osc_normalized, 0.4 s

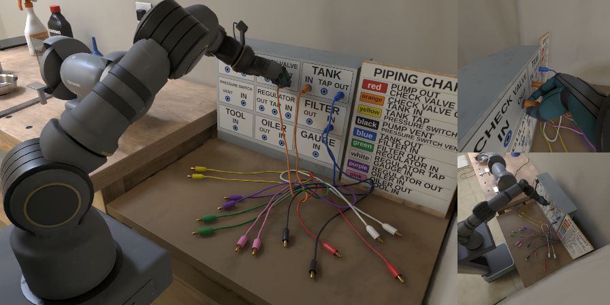R 661 -31 235, 73 -8 -68, -11 -99 1, 0, tips 7 32 103, 14 51 106, 5 38 53. Base. Camera -119 -434 550, 69 51 -51, 59 -81 -1

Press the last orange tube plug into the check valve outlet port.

[-0.098, -0.008, -0.008, -0.004, 0.002, 0.162, 0.93, -0.046, -0.110, 0.035, -0.020, 0.149, 0.056, 0.000, 0.000, 0.000, 0.002, 0.000, 0.000]
